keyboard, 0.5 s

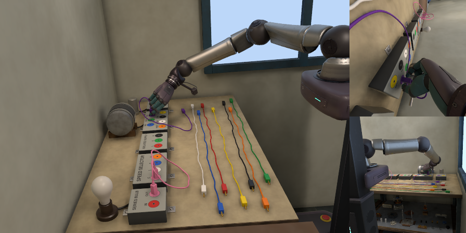R -137 521 1268, -71 70 7, -10 -1 -99, 12, tips 14 29 124, 15 66 126, 7 45 66, -10 42 60, -21 39 54. Base. Camera 580, -3 40 92, 100 8 0

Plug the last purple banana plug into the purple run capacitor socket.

> d9 r18 s1 x1 index 0 -1 0 middle -1 -2 6 ring 0 -2 4 little 0 0 3
